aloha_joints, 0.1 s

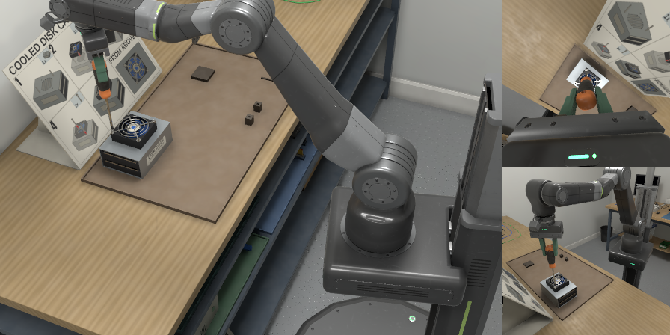R joints 8 49 36 0 96 -36, 700 -159 276, 0 0 -100, 46 -89 0, 33. Torso joints 465. Base. Camera 130 1134 1317, 13 -70 -70, -99 -15 -3
[0.145, 0.854, 0.621, 0.002, 1.667, -0.621, 0.30, 0.465, 0.000, 0.000, 0.000]

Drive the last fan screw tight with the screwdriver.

[0.144, 0.858, 0.614, 0.002, 1.671, -0.911, 0.00, 0.465, 0.000, 0.000, 0.000]
